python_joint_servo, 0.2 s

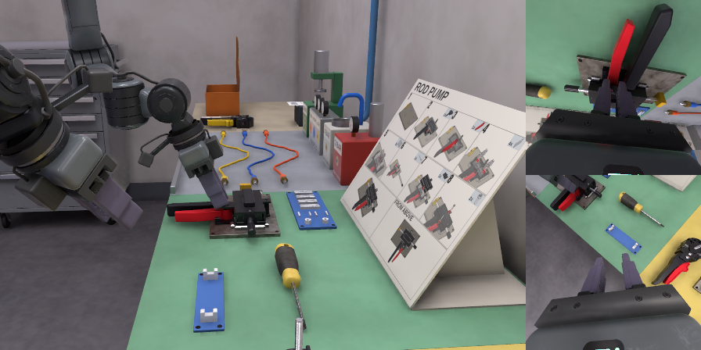R joints 40 99 -115 135 10 -6 -144, 204 -293 170, 42 49 -77, 76 -64 0, 32. L joints -2 15 -65 104 61 -70 4, 322 51 54, 40 2 -92, 1 100 3, 15. Torso joints 507. Base. Camera 328 -848 388, 8 95 -31, 100 -9 0
right.servo_j([0.693, 1.725, -2.012, 2.355, 0.177, -0.107, -2.505])
right.gripper.move(0.032)
left.servo_j([-0.032, 0.267, -1.130, 1.812, 1.073, -1.230, 0.070])
left.gripper.move(0.015)
torso.move(0.507)
base.move(0.000, 0.000, 0.000)

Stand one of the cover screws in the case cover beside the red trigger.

right.servo_j([0.694, 1.726, -2.011, 2.355, 0.175, -0.107, -2.504])
left.servo_j([-0.023, 0.217, -1.019, 1.800, 0.988, -1.407, 0.035])
